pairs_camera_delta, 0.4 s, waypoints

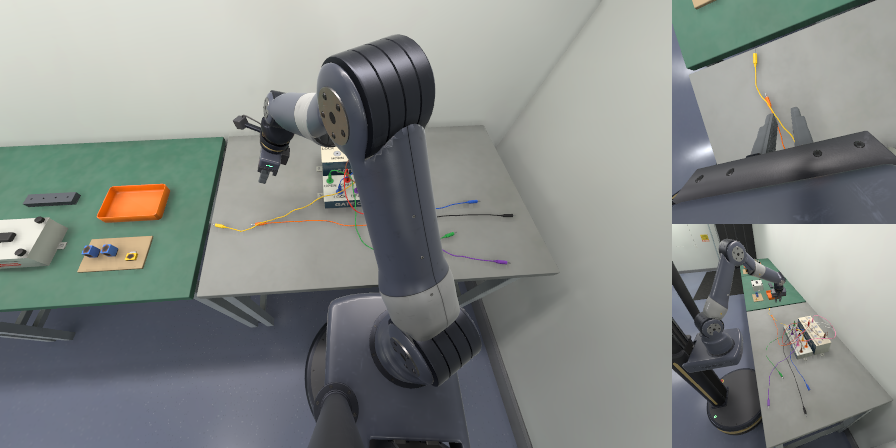R -204 -138 718, -41 46 79, -3 -87 49, 23. Base. Camera 740, 0 -50 -87

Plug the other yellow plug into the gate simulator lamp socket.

position x=-96 y=+68 z=+24 rotation rx=+0.9 ry=-9.0 rz=+17.0 | base forward=+0 left=+0 turn_left=+0.0
